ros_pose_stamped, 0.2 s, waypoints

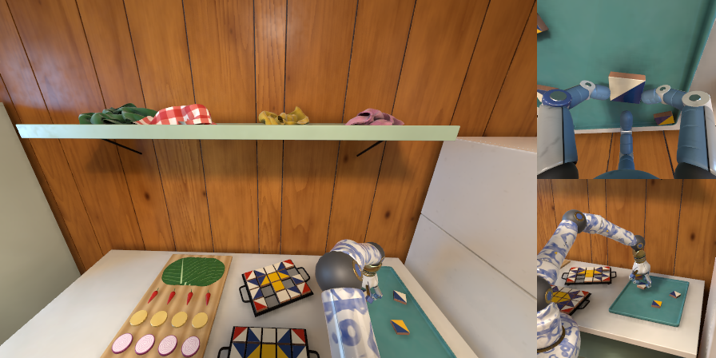R 636 -209 52, 24 -10 -97, 66 74 9, 38, tips 0 -33 135, 23 17 133, -17 9 129. Base. Camera 33 154 768, 93 3 -35, 4 -100 0
pose: {position: {x: 0.6364, y: -0.2094, z: 0.0517}, orientation: {x: 0.359, y: 0.924, z: -0.003, w: 0.129}}
gripper: {position: 0.0384}
thumb: {thumb_x: 0.0000, thumb_y: -0.0330, thumb_z: 0.1351}
index: {index_x: 0.0234, index_y: 0.0175, index_z: 0.1330}
middle: {middle_x: -0.0169, middle_y: 0.0094, middle_z: 0.1290}
base: {forward: 0.0000, left: 0.0000, turn_left: 0.000}

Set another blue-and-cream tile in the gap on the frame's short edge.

pose: {position: {x: 0.6536, y: -0.1730, z: 0.0628}, orientation: {x: 0.319, y: 0.939, z: 0.007, w: 0.127}}
gripper: {position: 0.0237}
thumb: {thumb_x: 0.0000, thumb_y: -0.0252, thumb_z: 0.1312}
index: {index_x: 0.0175, index_y: 0.0086, index_z: 0.1294}
middle: {middle_x: -0.0165, middle_y: 0.0091, middle_z: 0.1290}
base: {forward: 0.0000, left: 0.0001, turn_left: 0.000}
